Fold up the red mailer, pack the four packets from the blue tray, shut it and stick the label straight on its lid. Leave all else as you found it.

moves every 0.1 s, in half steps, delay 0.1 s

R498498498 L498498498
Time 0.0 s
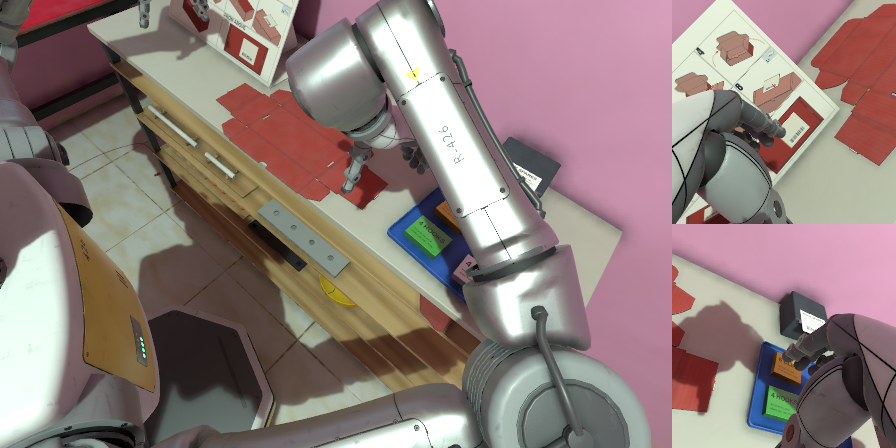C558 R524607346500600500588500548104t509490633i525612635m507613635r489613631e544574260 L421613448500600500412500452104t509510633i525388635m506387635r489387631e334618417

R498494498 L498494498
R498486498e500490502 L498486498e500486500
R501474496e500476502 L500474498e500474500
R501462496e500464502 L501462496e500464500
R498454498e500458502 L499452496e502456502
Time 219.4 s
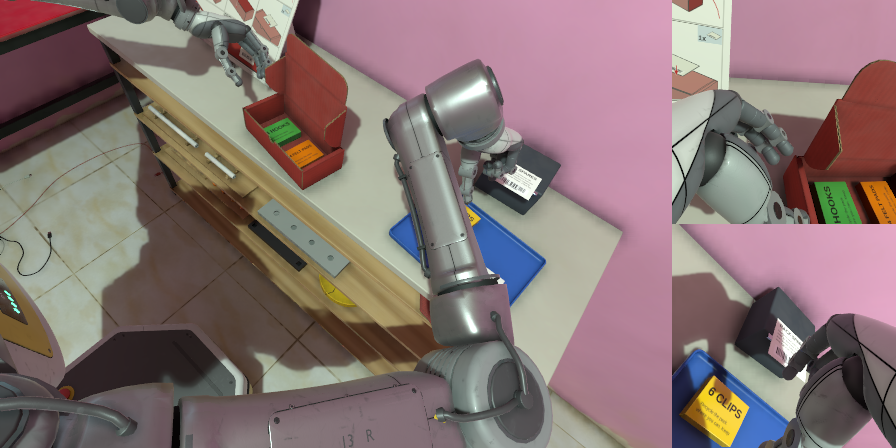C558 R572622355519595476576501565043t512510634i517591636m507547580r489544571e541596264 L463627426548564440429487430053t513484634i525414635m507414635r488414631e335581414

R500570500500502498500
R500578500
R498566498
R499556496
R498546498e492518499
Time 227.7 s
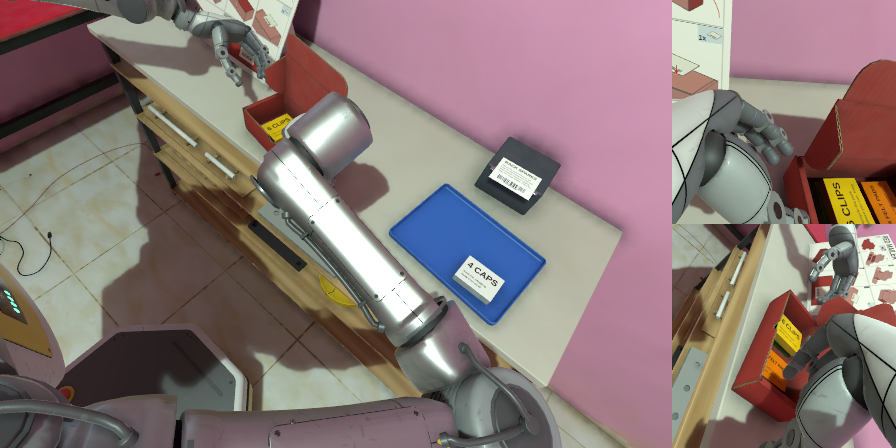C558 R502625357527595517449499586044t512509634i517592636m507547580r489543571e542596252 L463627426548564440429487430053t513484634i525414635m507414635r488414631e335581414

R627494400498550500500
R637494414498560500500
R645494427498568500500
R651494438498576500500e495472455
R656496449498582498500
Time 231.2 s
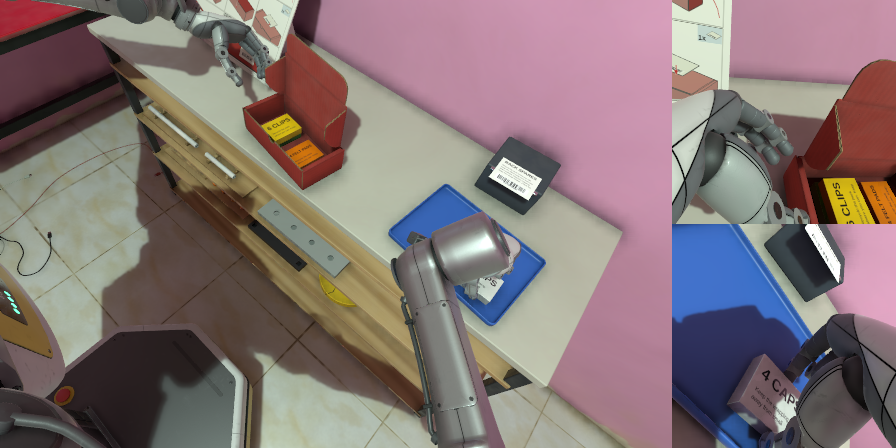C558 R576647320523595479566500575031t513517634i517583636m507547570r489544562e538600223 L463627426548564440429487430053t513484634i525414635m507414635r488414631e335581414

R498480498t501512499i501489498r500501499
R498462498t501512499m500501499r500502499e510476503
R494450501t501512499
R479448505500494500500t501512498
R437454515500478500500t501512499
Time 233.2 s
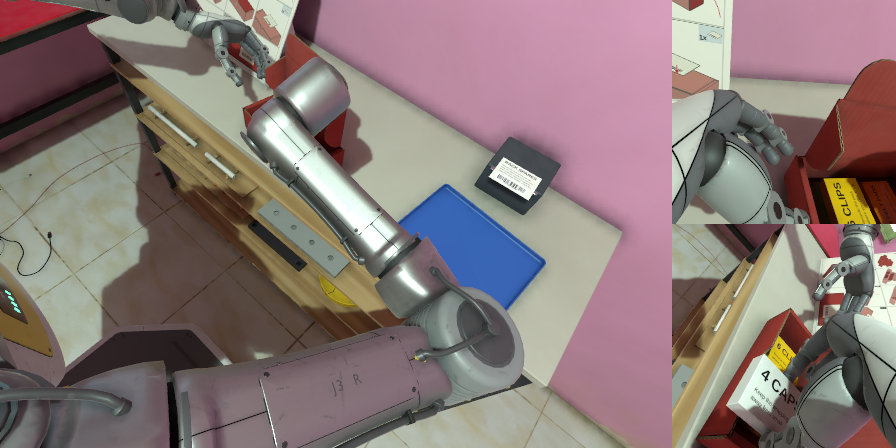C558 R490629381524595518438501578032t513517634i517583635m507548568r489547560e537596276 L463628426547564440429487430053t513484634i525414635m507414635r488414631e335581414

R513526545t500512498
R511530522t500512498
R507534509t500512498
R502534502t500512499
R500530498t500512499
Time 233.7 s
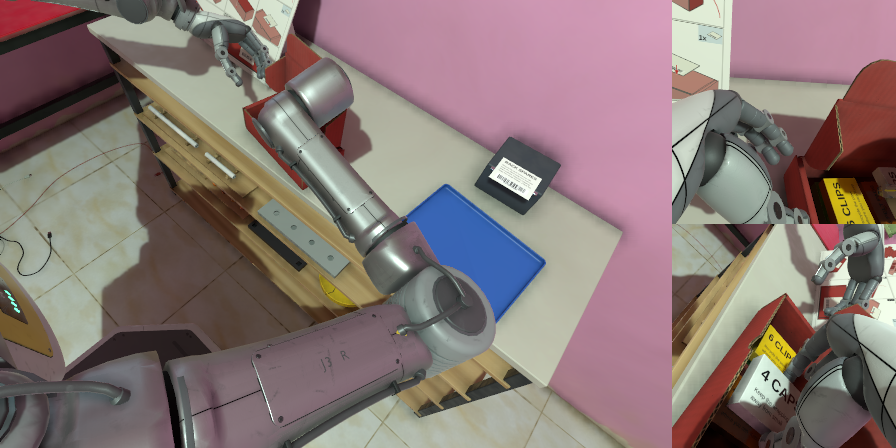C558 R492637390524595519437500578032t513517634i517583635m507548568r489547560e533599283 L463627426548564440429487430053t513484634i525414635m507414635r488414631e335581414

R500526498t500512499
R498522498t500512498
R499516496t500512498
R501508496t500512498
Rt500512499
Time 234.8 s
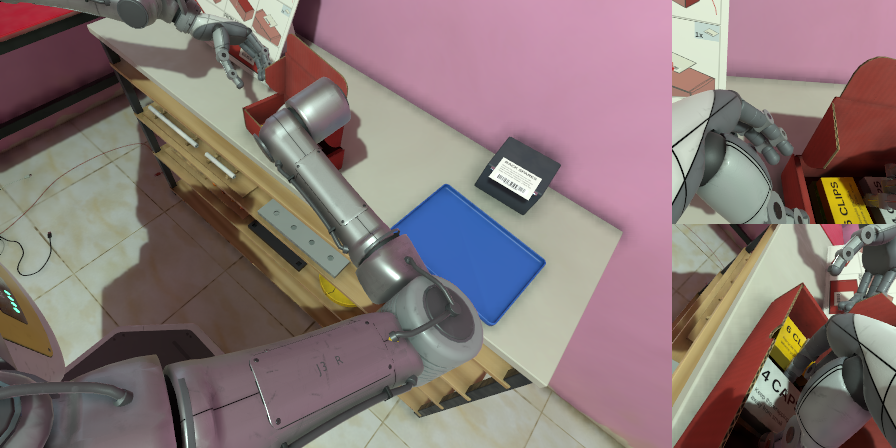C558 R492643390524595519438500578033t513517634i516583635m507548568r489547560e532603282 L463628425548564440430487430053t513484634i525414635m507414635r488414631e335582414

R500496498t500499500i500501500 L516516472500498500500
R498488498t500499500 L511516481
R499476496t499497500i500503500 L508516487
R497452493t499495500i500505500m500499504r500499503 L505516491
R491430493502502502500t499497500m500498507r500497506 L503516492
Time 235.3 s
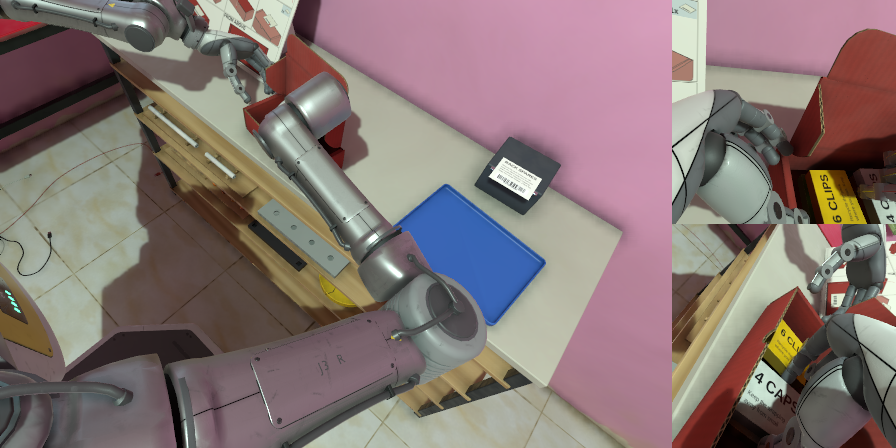C558 R492640390524595519438500578037t512514634i516586635m507548568r489547560e532602282 L467633420549564441431487429053t513484634i525414635m507414635r488414631e338588413

R483424491511516510500m500498508r500497507 L503514494
R475432492524532518500m500500507r500498507 L501512494
R469444493535550526500m500501505r500499505 L501516494m500500501
R464454497542562533500m500501504 L501518496m500500501
R460462498547568538500r500500502 L501520496
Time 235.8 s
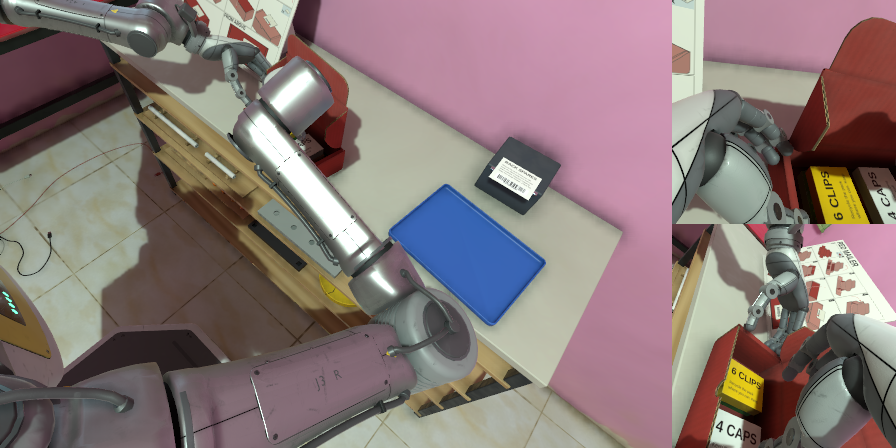C558 R486623389518594529457481588041t512511634i516590636m507547578r489543569e531606280 L468635419549564441431487429053t513484634i525414635m506414635r488414631e339590413

R462468496545564535500
R476480496529542521500
hold
hold
Lt500499500m500499501
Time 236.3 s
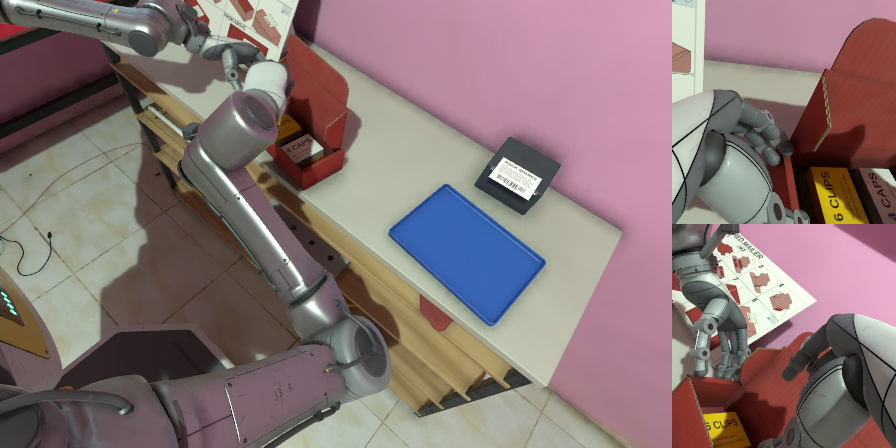C558 R479616389514586549504450586041t512511634i516590636m507547580r489543571e512631279 L468635419549564440431486429053t513485634i525415635m506415635r488414631e339590413

hold
Li499498500m500498501
R500490502513514496500i500497500
R497474508534540489500t501503500i500493500
R494464511549560483500t501507500i500490500e396560529 Lt500498500
R496462516554568480500t502508500i500495500e418530544 Lm501497501
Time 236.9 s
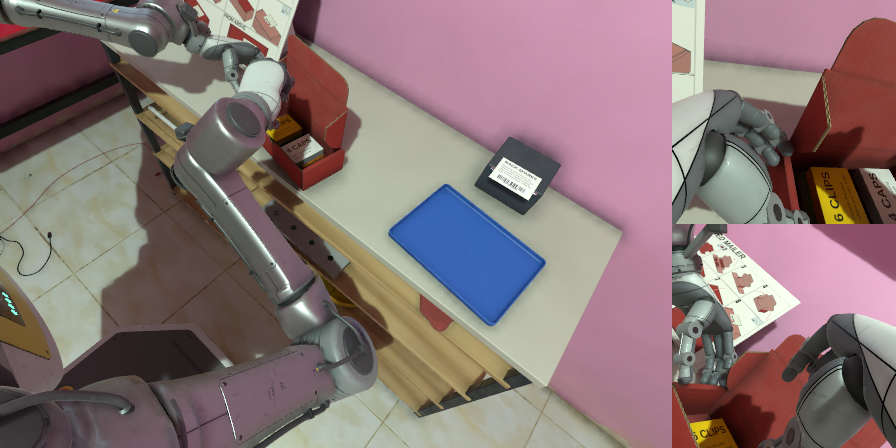C558 R479613391524579556513440579039t512511634i516587636m507547580r489543571e505636281 L468635419549564440431486429053t513485634i525415635m506415635r488414631e339590413

R499466520552564480500t502508500i500496500e441504556
R506470525547556481500t500503499i501493499m500500499r500500499e446494559 Li499498501
R512476526537544485500t500497500i500498500m500500501r500500501e458490552
R518484525524528491500t500498500m500500501r500500501
R528490527513516496500t500502500m500500501r500500501 Lt500498500
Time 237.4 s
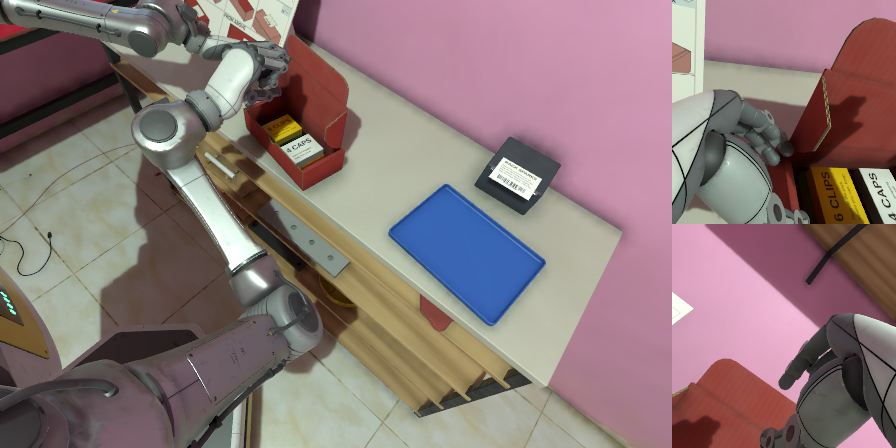C558 R482603396566546559532411533026t514520634i517577635m507547580r489543571e488639294 L468635419549564441431487429053t513485634i525415636m506415635r488414631e339590413

R540498530t501511499i501491499m500500498r500500498
R544504533t500502500i499500500m500500499r500500499 Li498497500m501497500
R544506531t500501500 Lt500497500
R540512528i499505500m500500501r500500501
R533522525t500499500e518488503
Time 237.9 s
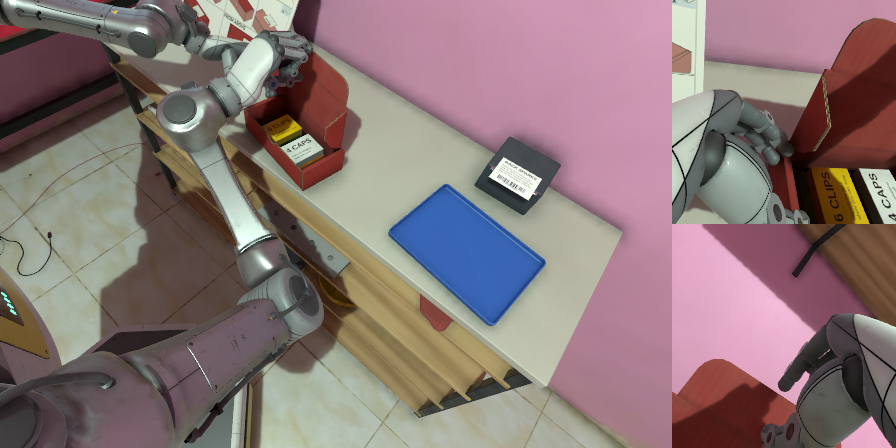C558 R490603404571541557532409525021t514524634i517576635m507547579r489543571e489635299 L468635419549564441431487429054t513485634i525415636m506414635r488414631e339590413

R526530518i500501500 Li498497499
R517532511
R511534508502500498500 Li498496500m501499501
R513536508503500494500t500501500i501497499 L501520496502500500500
R515540508505500493500t500505500i501489499m500500499r500500499 Lm501500501
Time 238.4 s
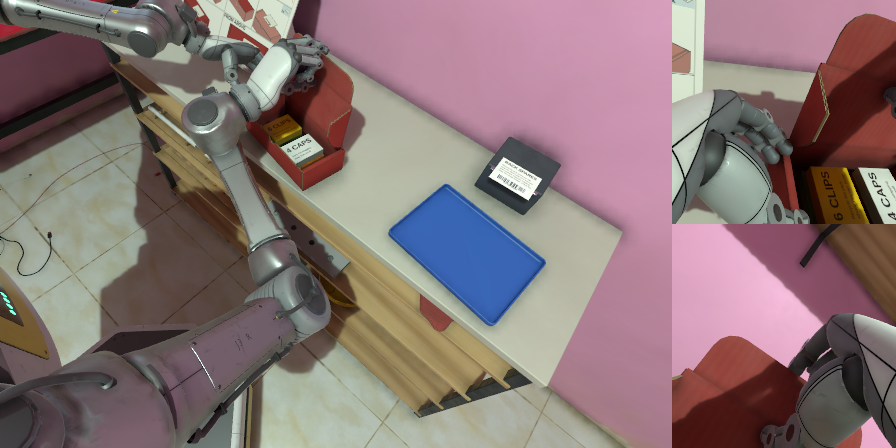C558 R497609409572540557532408524028t514523634i516587636m507547580r489543571e491634298 L468635419549564440431487429055t513484634i525414635m507413635r488414631e339590413

R517544511505500493500t500512498i502476497m500500497r500500497
R517544511505500493500t501520495i503462494 L503520496i498498500m501501500
R513544508503498492500t502523492i505454492m500500496r500500497
R510540503503498494500t501518494i505460492m500500497r500500497
R506528501505500495500t496479505i500503502m500500503r500500503
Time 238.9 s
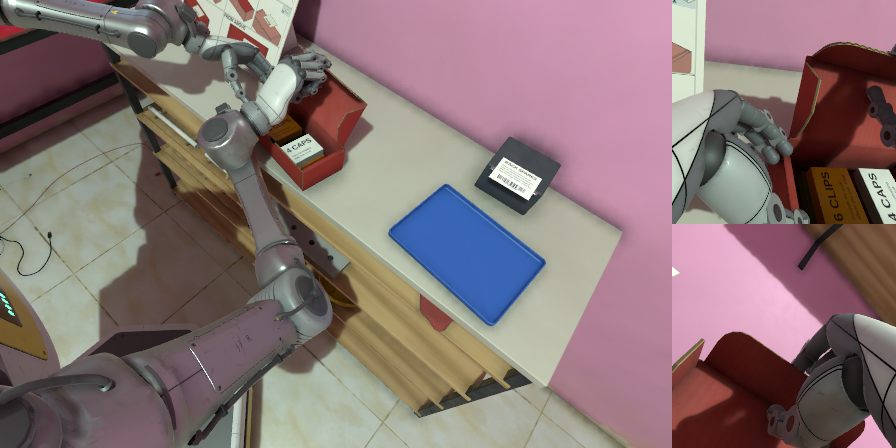C558 R500617412574532559525405520001t518544629i516576634m507547576r489543568e492634297 L468635419549563441431487429054t513485634i525415635m507413635r488414631e339590413

R500522500505500495500t495472507i499508502m500500503 Lm501501501
R500512500t495474506i498512502
Rt498487502i500504500m500500503 Li499497501
Rt498486502m500500502 Lt501496501
R502500500500500500500t497485502i500498500 L502500500500500500500
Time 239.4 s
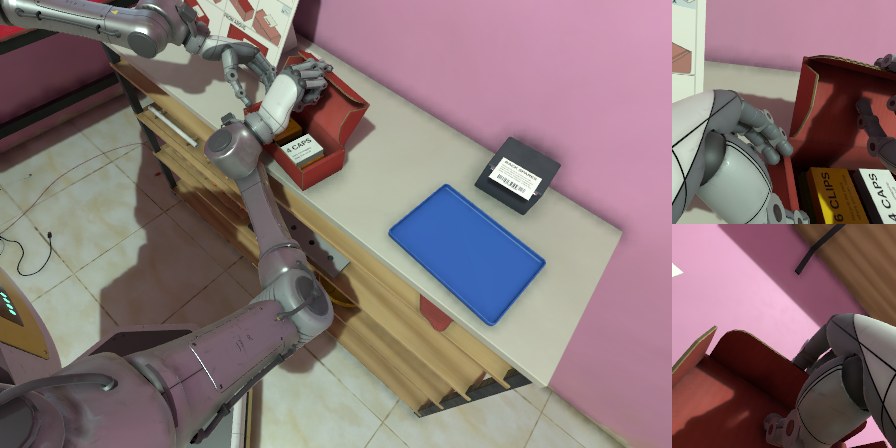C558 R500620412575527560521404517017t516532632i516584636m507547578r489543571e492634297 L468635419550564441431487429054t513485634i525415635m507414635r488414631e339590413

Rt497484502i500496500
Rt497484502i500495500
Rt497483502i500494500
Rt497483501i500494499 Lt501496499i499498499m500500499
Rt497483501 Lt501496499
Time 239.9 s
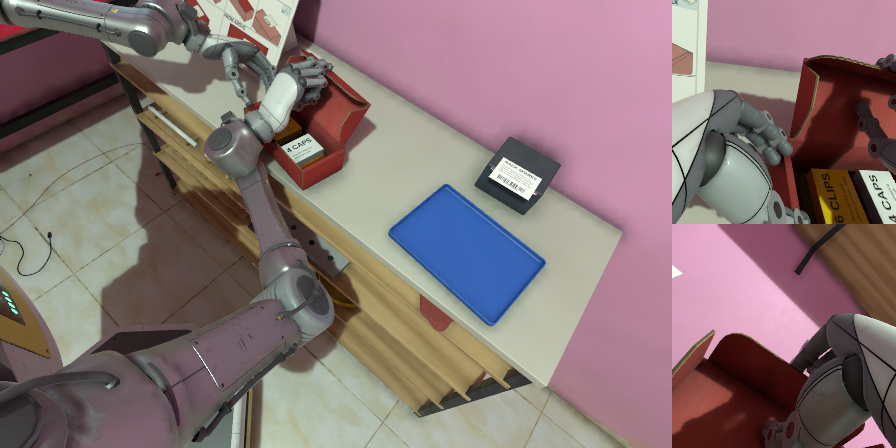C558 R500619413575527561521404517022t515526634i516583636m507547580r489543571e492634297 L468634420550563441431487428055t513484635i524413636m507414636r488414631e339590413

Rt497483501i501495499 Li500500499m500501499
Rt497483501i501495499
R502508498i501494499 L501508496
R502510498 L499516494502502500500i501501500
R502512498498502500500t497483500 L499520492i500501500
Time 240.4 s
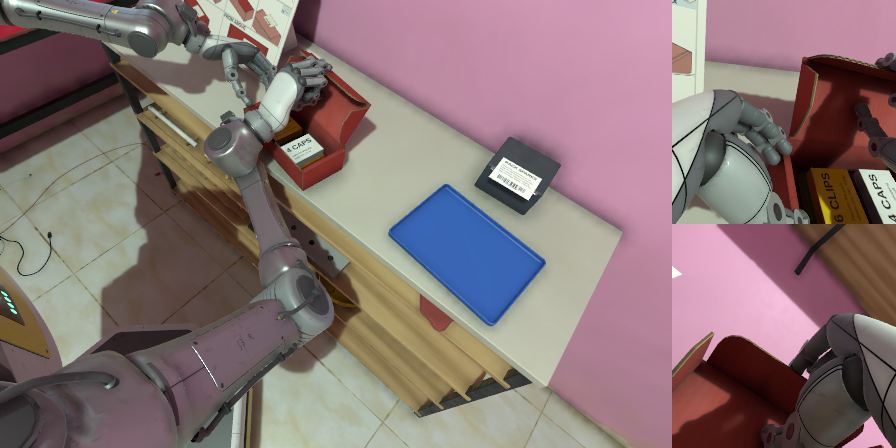C558 R500619412575527561521404516024t514524634i516581635m507547580r489543571e492634297 L468635419550563441431487429054t513484634i525413635m507415635r488414631e339590413

Ri500494499 L501520494i500502501
Rt497483500 Lm500501501
hold
Ri501493499
Rt497483501 Lt500498500
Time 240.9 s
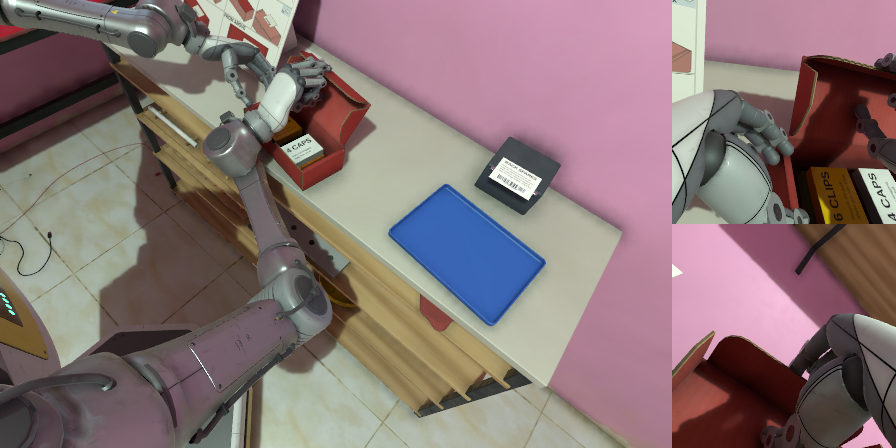C558 R500619412575527560521404517025t514522634i516581635m507547580r489543571e492634298 L468635419550563440431487429053t513483634i525414636m507414635r488414631e339590413

R502512498
R502514498i501492499
R502516498500500498500
R502516498 Li499501499
R503516496500500498500
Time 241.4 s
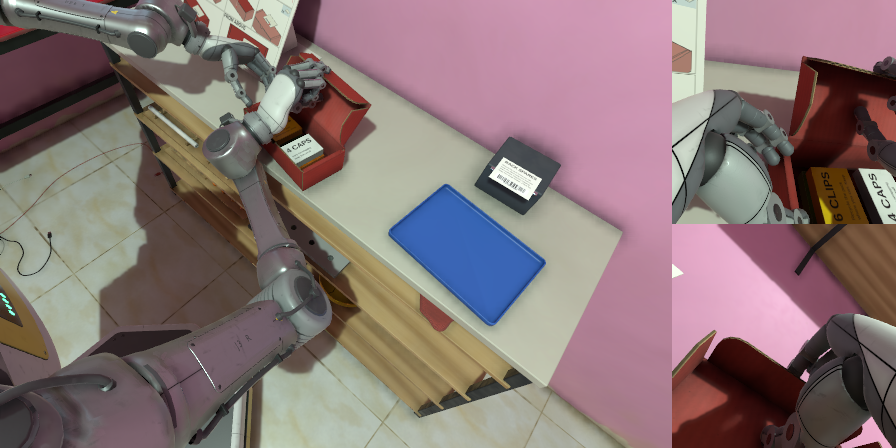C558 R500620412575527560521404517024t514523634i516580635m507547580r489543571e492635297 L468635419550563441431487429053t513484634i525414636m506415635r488414631e339590413

R503516496
R505518497500500498500t497482501
R505518497502500498500i500492499
R503516496 Lt500498501
R503516496500500498500i500491499
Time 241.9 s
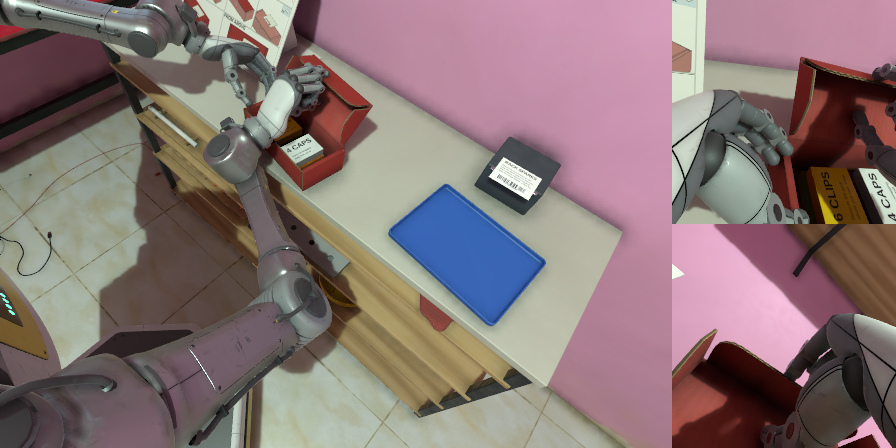C558 R499622411575525561520403515024t514523634i516580635m507547580r489543571e492635297 L468635419549563440431486429053t513484634i525415635m506415635r488414631e339590413

R503516496t497481500 Li499500501
hold
Lt500499500
Ri501492499
hold
R502500498498500502500t497478499i501495499 Li499499500
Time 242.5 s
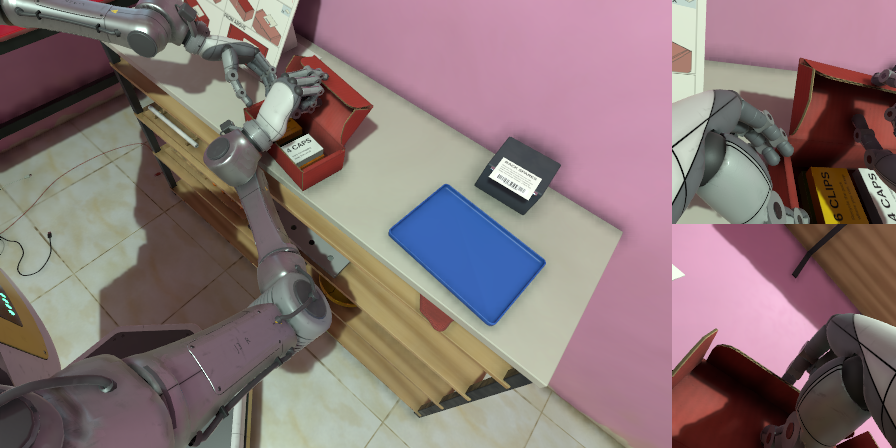C558 R499622411575524561519403515024t514523634i516579636m507547580r489543571e492636296 L468635419549563440431487429052t513483634i525415636m506415636r488414631e339590413

R498478498493500507500t496474498i501500499 Lm500499500
R495458495490500511500t496472497i501505499 Lt500499500
R487448492488500514500t496477496i500511500 Lt500499500i499498500
R481446489487500516500t498484496i500516500
R474446488485500518500t501505501e481496517 Lt500499500
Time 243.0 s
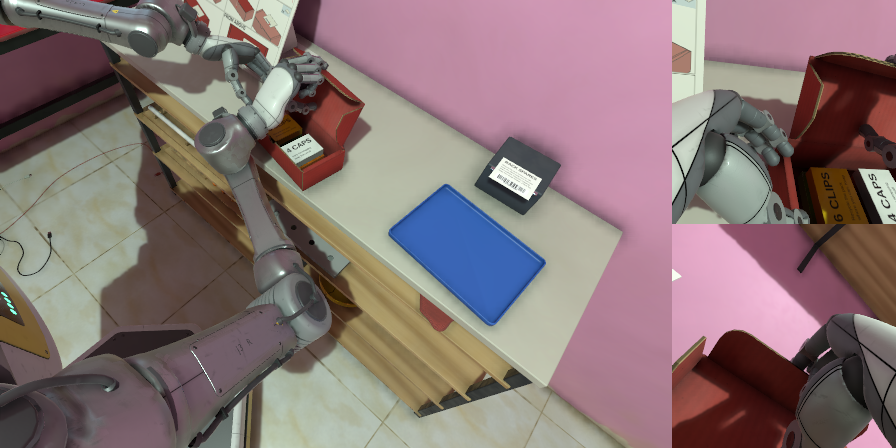C558 R498615410573534559526406522055t510494632i517583635m507547580r489543571e491636296 L468635419549563440431487429053t513484634i525416635m506415635r488414631e339590413

R471450490483502522500t502512503i500508500e474494526 Li499497500
R475456494480500525500t502514503
R485464504475500531500t501510501 Lm501498500
R494472511470502538500e481460556
R499480520465502545500e512428569
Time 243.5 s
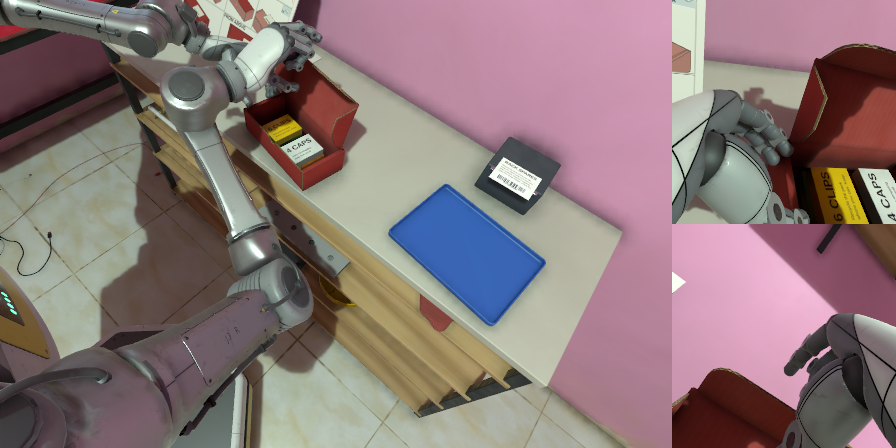C558 R491604408562560551546420538053t511502633i517597635m507547580r489543571e483634303 L468635419549563440431487429053t513484634i525415635m506415635r488414631e339590413

R502482527458500550500e529402575 Li499497500
R505486523463500545500e527410561 L501520494504500501500m501499501
R500492510480500525500e513450532
Li499496501
hold
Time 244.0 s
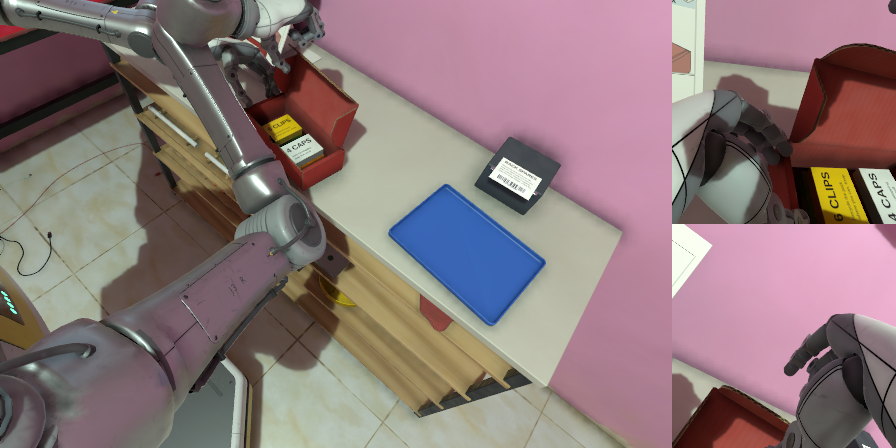C558 R490602413535590528570456556050t511505633i517597635m507547580r489543571e488615318 L468635419549564441431487429053t513484634i525415635m507414635r488414631e339590413

R502500498500500500500
R508508503495500507500
R519522509483500520500
R523536512475500529500e506474515
R515542508477500531500e512474512 Lt500500501
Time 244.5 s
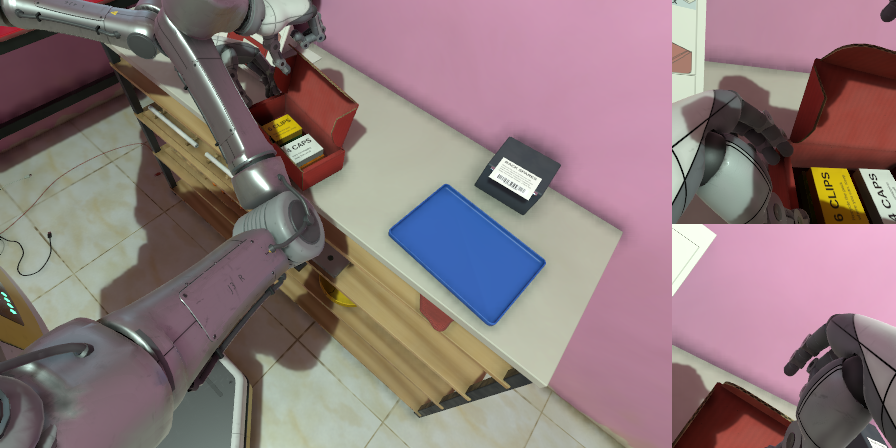C558 R491604414528593522573464559050t511505633i517597635m507547580r489543571e487614320 L468635419550564441431487428053t513484634i525415636m507414635r488414631e339590413

R510540503480500525500
R502536498485500520500e497494506 Li499495500
R491526493487500516500e506492501
R477512478490500513500e512492500 Lt500501500
R465500466490500513500e506496501
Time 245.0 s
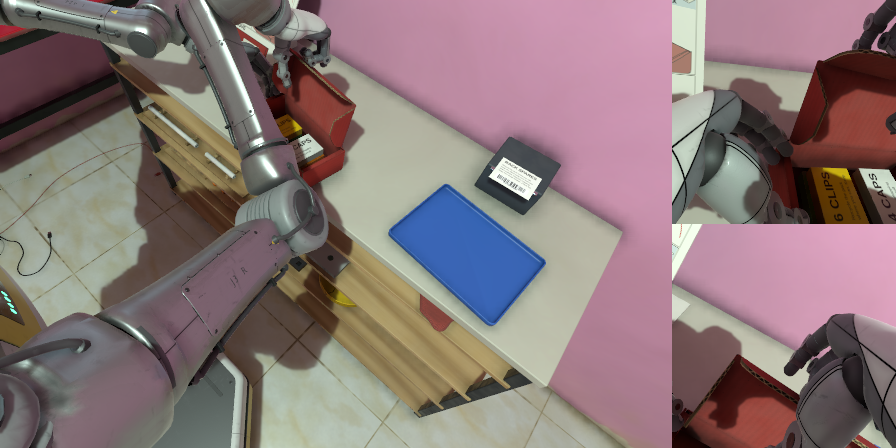C558 R491614414506600505578492562050t511505633i517597635m507547580r489543571e489610321 L468635419549564441431487429053t513483634i525415636m507414635r488414631e339590413

R453492460487500518500e506490503 Li499495500
R447488462484500522500e552446502
R453492462483500522500m499500501e579420498
R463500462483500520500e563432496 Li499495500
R468508469483500520500i499496501e533460497
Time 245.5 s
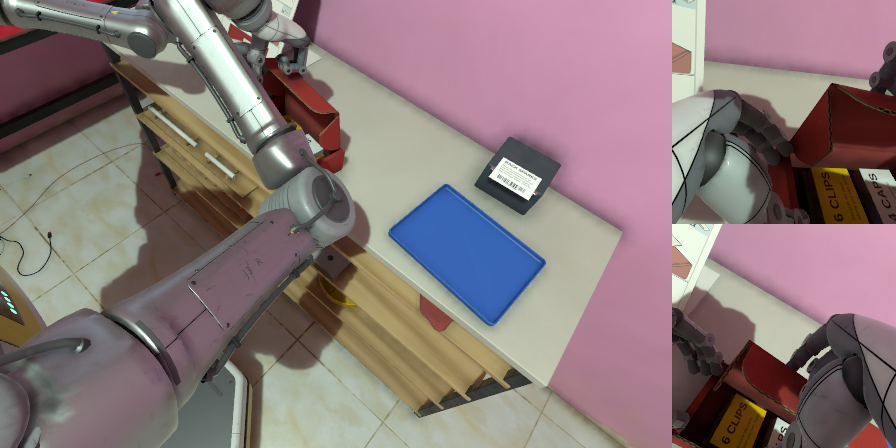C558 R479613404491599493578511562051t511505633i517599635m507547580r489543571e499601321 L468635419549564441431487429053t513484634i525415635m507414635r488414631e339590413

R477516478487500516500e516480498 Lm500499500
R488522488492500511500i499494501m501500500e511494496
R500528498i500494500e511496494 Li499495500
R511534506i500495500e517488493 Li499495500
R513530508i500497500e517486495 Lt500502500
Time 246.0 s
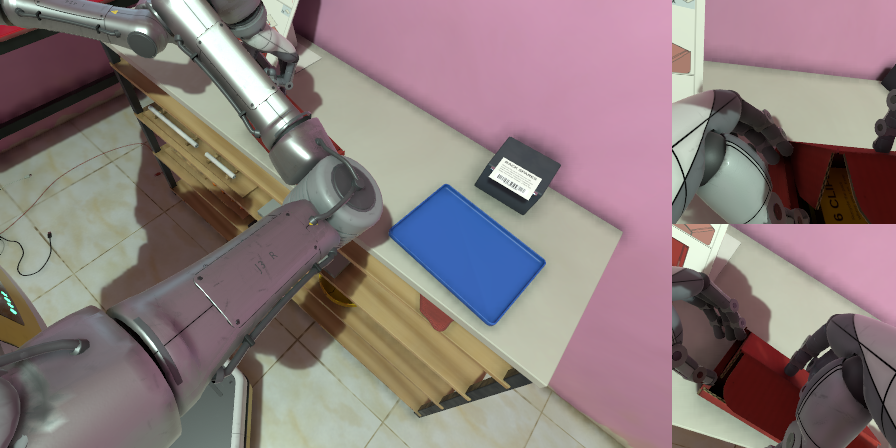C558 R473618399480597484576525560050t511505633i516596636m507547581r489543571e505596319 L468635419549564441431487429053t513483634i525414635m507414635r488414631e339590413

R508516503 Lm501500500
R502506500
Ri500501500 Lm500500501
Lt500502501
R500506498500500500500t501505500i501496500
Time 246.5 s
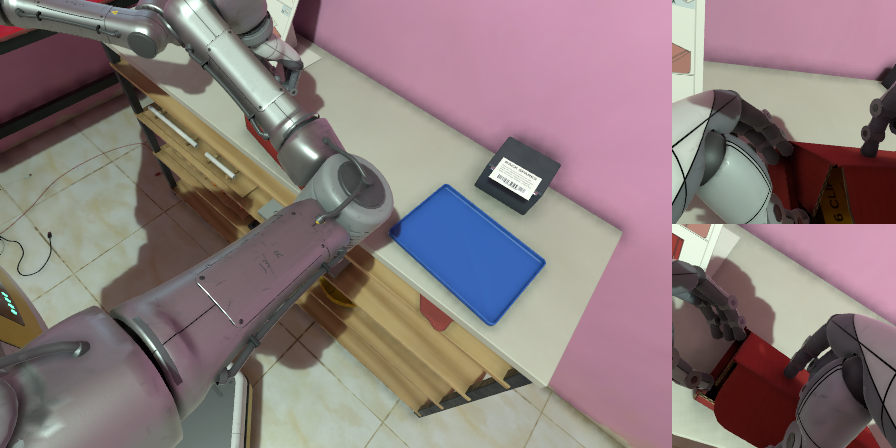C558 R475621400480597484576525560049t511505633i516594635m507547581r489543571e507594318 L468635419549564441431487429053t513484634i525414635m507414635r488414631e339590413

R498510498503500496500t501508501i500493500e502496500
R496514499505500493500t502511501i501490500e509488497
R494514499510500489500t502511500i501488500e512482498
R492514497515500484500t502509500i501488500e517476496
R490514497520498477500t501508500i501488500e512482498 Li499496501
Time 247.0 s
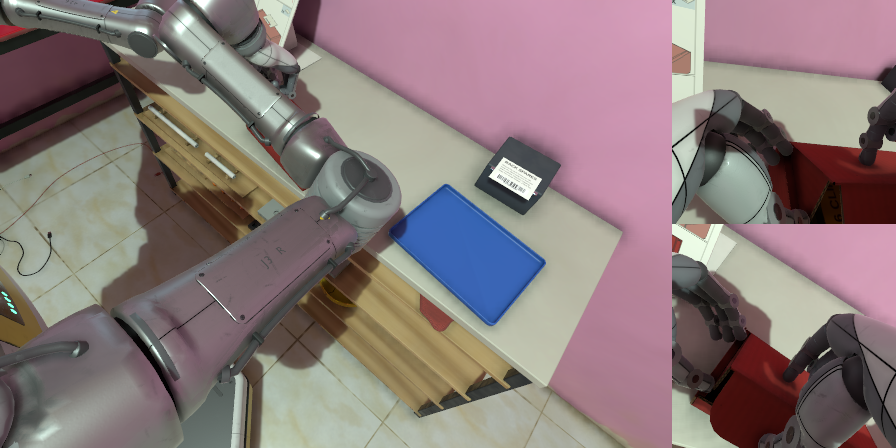C558 R474624400488599490578516561034t513517634i516588635m507547581r489543571e509592318 L468635419549564441431487429054t513484634i525414635m506414636r488414631e339590413

R490514498522500473500t501507500i501489500e502496500 Lm501500500
R490512500522500473500t499502499i501494499m500500499r500500499
R494512501522498475500t499502499m500500497r500500498
R497512504520498477500t500507499i501493499r500500497
R501510506517500480500t500508500i500495500m500500497 Li499497500
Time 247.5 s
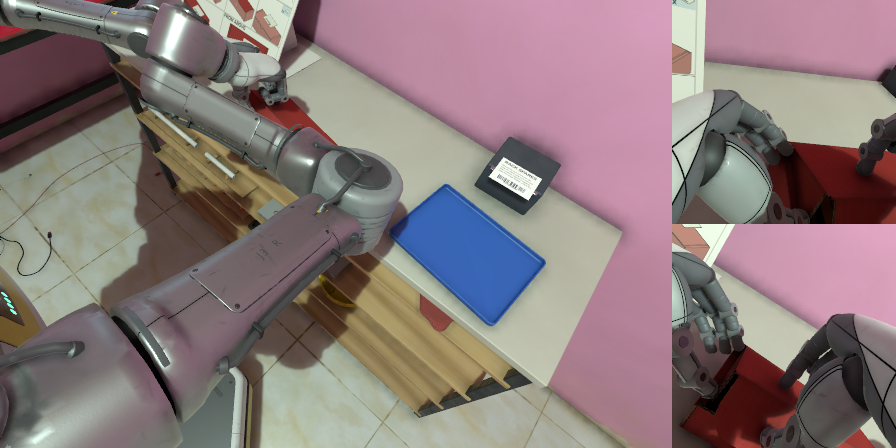C558 R473627401510599508578488562026t514521634i516579635m507547580r489544571e511590318 L468635419550564441431487429054t513484634i525414636m507414636r488414631e339590413

R503508509513500484500t500507500i500495500
R507510509510500487500t500506499
R507510507507500491500t500506499m500500499r500501499
R505510505t500507499i500499500
R506512503t500508499 Lm500500499
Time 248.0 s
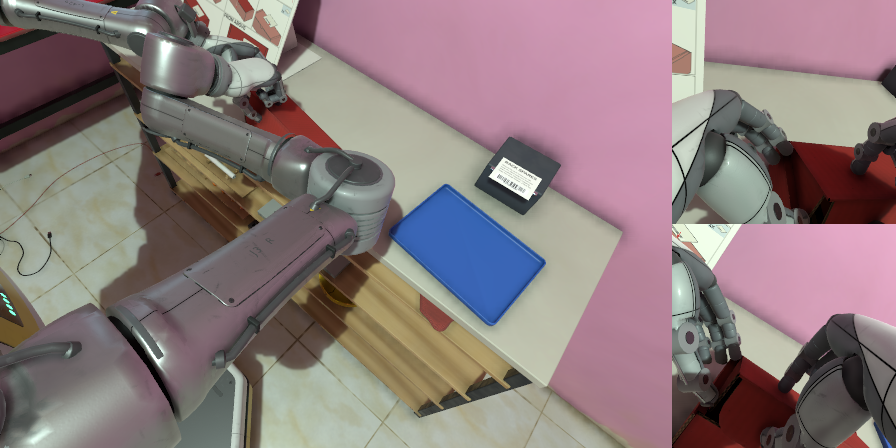C558 R474629403523596518574471560023t514521634i517573635m507547576r489544568e509591318 L468635419550564441431487429054t513483634i525413636m507414636r488414631e339590413

R506514503502502498500t500509499i500501500m500500499r500500499 Li499498500
R506514503t500509499
R504514503502500500500t501510499
R504516503t501510499 Li500499500m500500501
R502514500500500500500t501510499 Lt499503501
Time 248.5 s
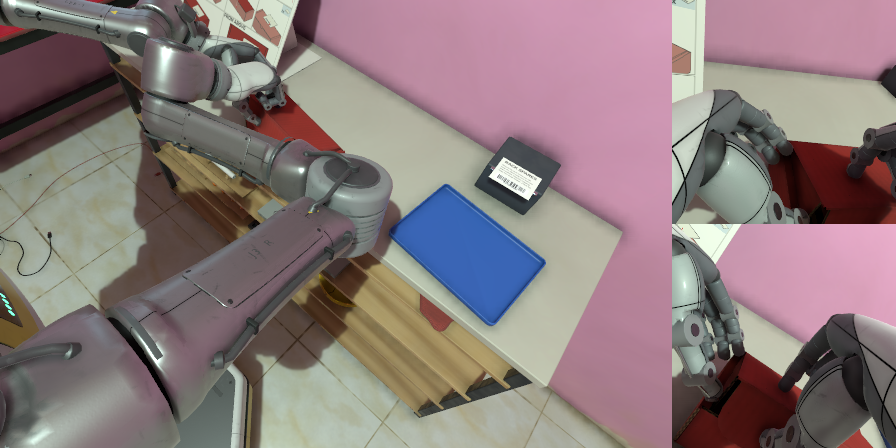C558 R474630402523596518575470560025t513520634i517575635m507547575r489544567e509592318 L468635419549564441431487429054t513483634i525413636m507414635r488414631e339590413

Rt501510499i500499500
Rt501510499 Lt499504500i499500499
Rt501510499
hold
R502504500497500504500t500506499i500499500e500496502
R496498497495500505500t500501500i500499500e500494502 Lm499500500
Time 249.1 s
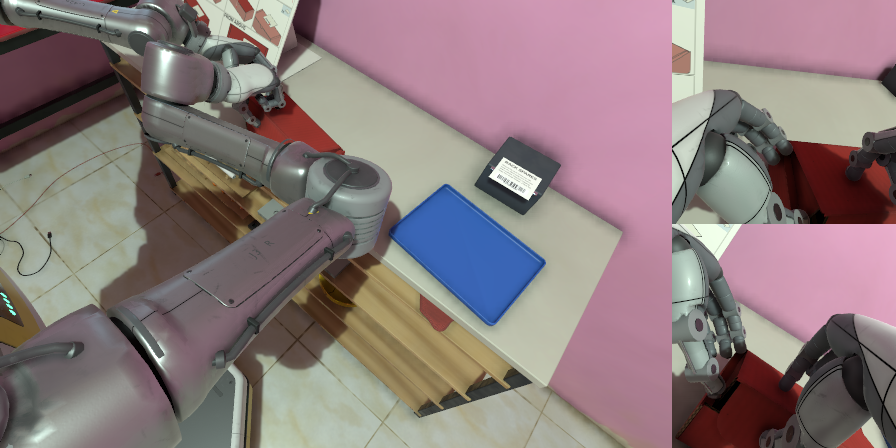C558 R473631402523595519574470560026t513519634i516576635m507547575r489544567e509593318 L468635419549564441431487429054t513484634i525413635m507415635r488414631e339590413

R493492495495500509500t500499500i500501500e500496502 L499520494i500500501
R493484495492500513500t500498500
R495480495488500514500 Lm500499500
R498478498485500518500t500498500i500501500
R502480500483500522500t499495500i500504500 Lt500502500i499500500m501500500
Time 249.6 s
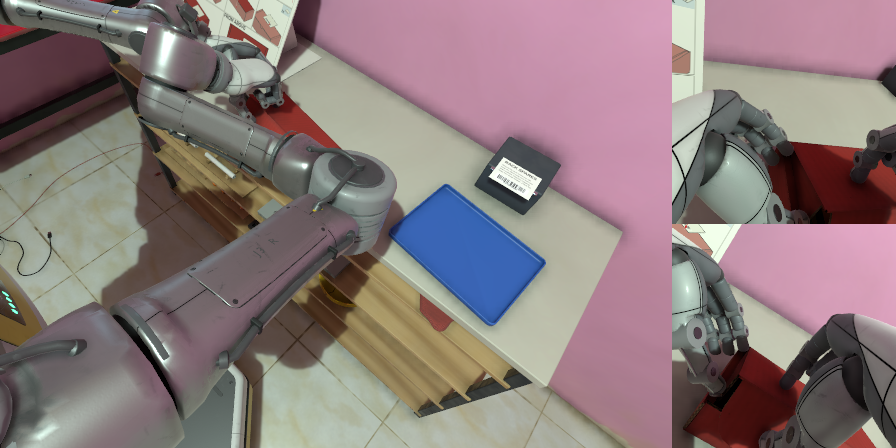C558 R472629401515598512577481561028t513518634i516578635m507547575r489544567e509591318 L468635419549564441431487429054t513485634i525414635m506415635r488414631e339590413

R506480503482500524500t499493500i500510500m500500502r500500502 Lt500502501
R507482505483500522500t499495500i500511500m500500504r500499503
R511484508483500522500t500498500i501510500r500499504
R511488506487500518500i501506501m500500503
R508494503t500501500
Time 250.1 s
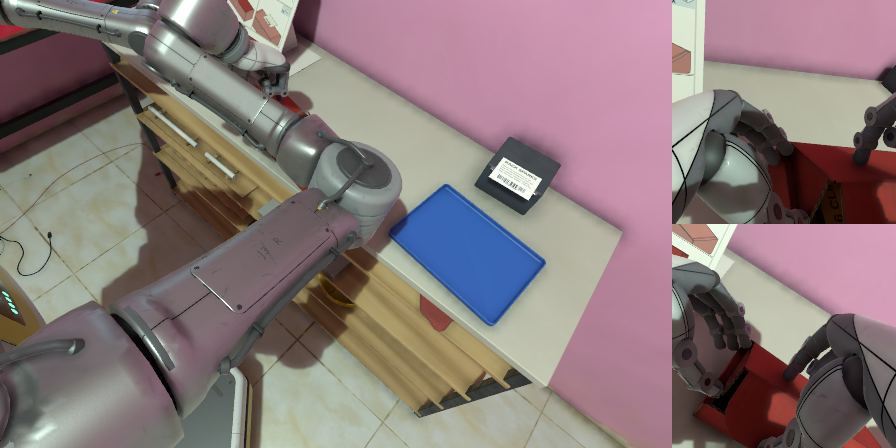C558 R472624402494600495578508562041t512512634i516591635m507547579r489543570e510589319 L468635419549564440431487429054t513484634i525414635m507414635r488414631e339590413

Ri500499501
Rt501507500i500491500 Li499501500
R500500498t501517498i501482498m500500497r500501497
Rt501517498i501482498r500500497
Rt500508499i500491499m500500496r500500497
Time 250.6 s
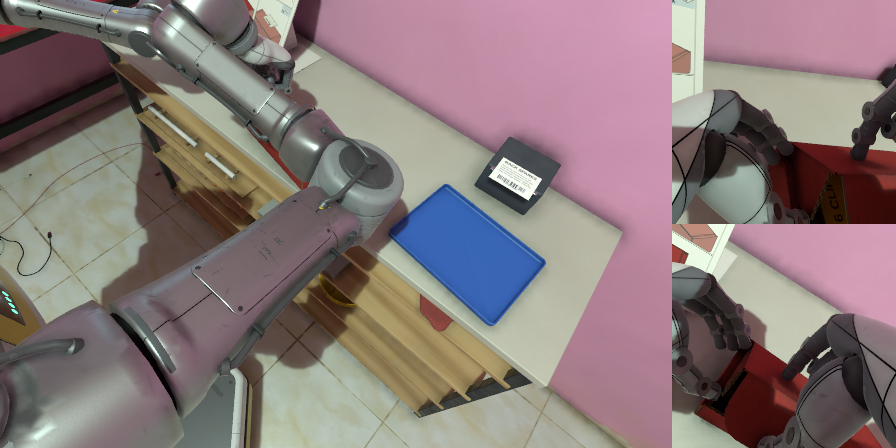C558 R473623402490599493577512562033t513517634i517587636m507547579r489543570e510588319 L468635419549564440431487429054t513484634i525414635m507414635r488414631e339590413

Rt499501500m500500497r500501497 Li498502500
Rt498495501i499502501m500500497
R499502496503500496500t499496500r500500498
R495504493510500485500t499496500m500500501r500499501
R493506493518500476500t499497500i500501500m500500505r500499504e500500500 Lt500502500
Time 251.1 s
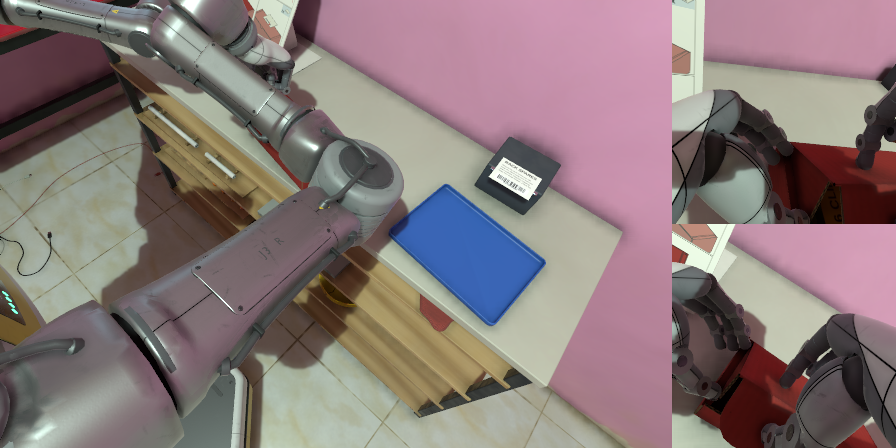C558 R473623402492599494577511562024t514523634i517580635m507547574r489545566e510588319 L468635419549564440431487429054t513484634i525414635m507415635r488414631e339590413

R493508493520500475500i500501500m499500506r500499506 Lm499499501
R493508493522500475500t500498501r500500504
R495510493522500475500
R497510495520500473500
R499510496520500473500 Li499503500m501500500
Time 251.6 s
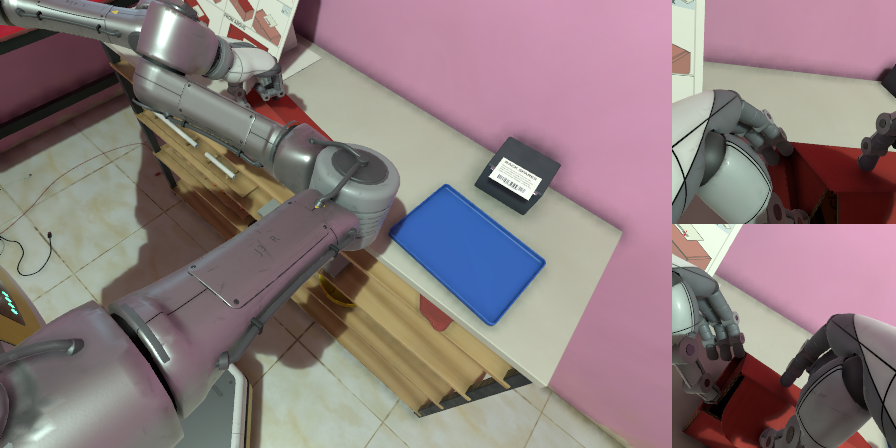C558 R472625401514598512577481562028t513520634i517582635m506547580r489543571e509590319 L468635419549564441431487429054t513484634i525414635m506414636r488414631e339590413

R498508498517500478500e495500503
R500504498510500489500
Rt500501500
Lt500501500m501500499
hold
R498496498503496496500t500502500
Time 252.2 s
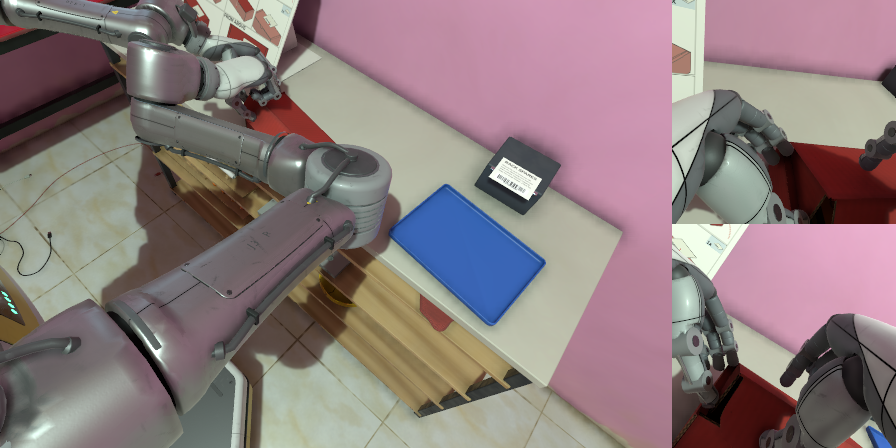C558 R472626401529593523572463558029t513519634i517582635m506547580r489544571e508590319 L468635419549564441431487429054t513484634i525414636m506414636r488414631e339590413

R487484490507486491500
R474478482515478484500
R466486472523472479500 Lt500500501
R466500469530470474500e514496490
R472512471537472471500e509498493
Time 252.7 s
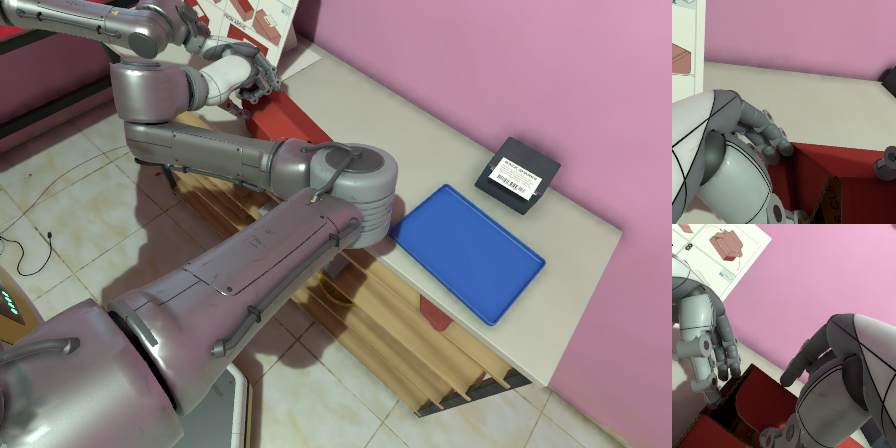C558 R467622399534586538559449563027t514521634i517582636m506547580r489544571e511588318 L468635419550564441431487429054t513485634i525414636m507414635r488414631e339590413

R481520479539476472500t500499500e503504496
R492526487538482474500
R505524497534488477500 Li498503500
R519514509527494484500
R528496516520498489500e506514489
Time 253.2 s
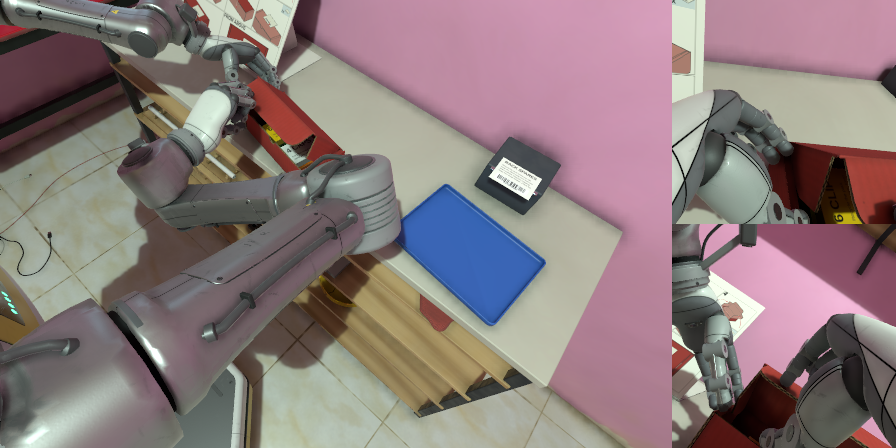C558 R463625395542560568532420551028t514520634i517582636m506547580r489544571e511590317 L468635419549564441431487429054t513484634i525414636m507414635r488414631e339590413

R526474516e514504486
R520454513
R518442513498500502500 Li499503499
R520438515495502503500
R524446518495500503500e519456497
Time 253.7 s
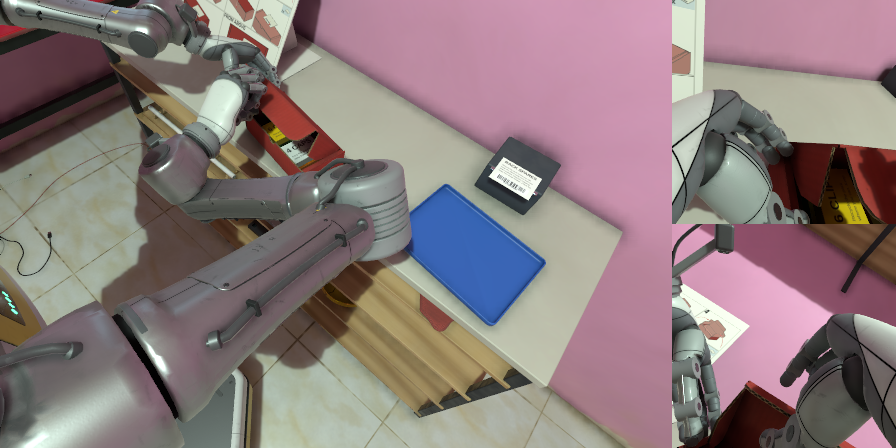C558 R469617400545550574525413543028t513520634i517582636m506547580r489544571e515588315 L468635419549564441431487429054t513484634i525414636m507414635r488414631e339590413

R527454522495500503500e519458495 Lm499500501
R531464523493500505500e517464493 Li499500500
R527474520493500505500e515472492
R517486511 Lm500501500
R506494503t500501500 Li499499500
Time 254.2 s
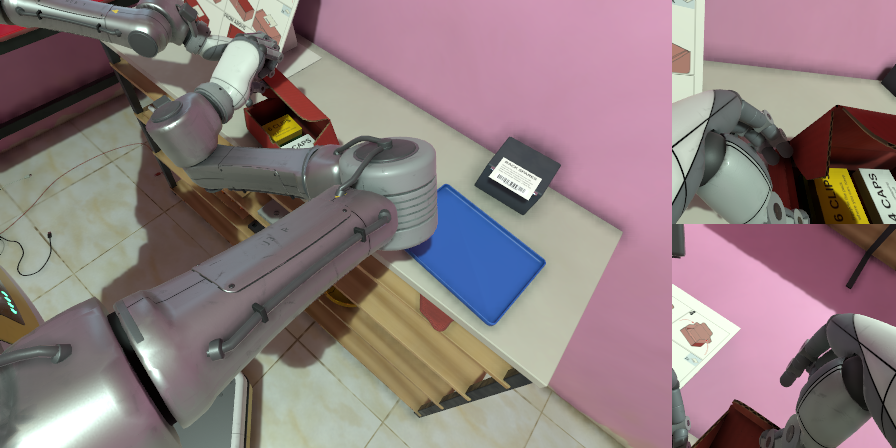C558 R476606406543556571529417548029t513519634i517582636m506547580r489544571e520578313 L468635419549564440431487429053t513484634i524416635m506414636r488414631e339590413

Li499499501
R498502498500500500500
R491512491498500502500 Li500498501
R482520483493500505500
R473522478489500506500 Li500497500
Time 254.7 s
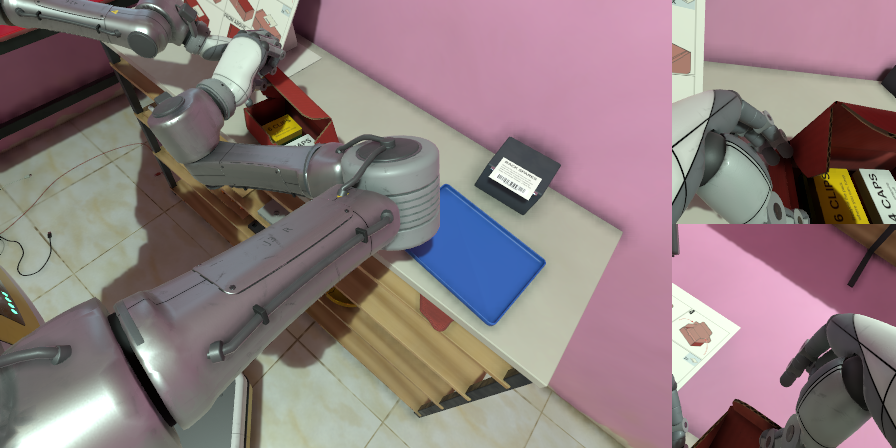C558 R476607405543557570529418549028t513520634i517582636m506547580r489544571e520578313 L468635419549564441431487429052t513484634i524416636m506415635r488414631e339590413

R465520474482500509500e489510508
R464514472473500516500e491500509 Lt500501500
R469504479466500521500e495490507 Li500496500
R485494492462500523500e504478503
R503482509458500526500e508456501 Lm500499500
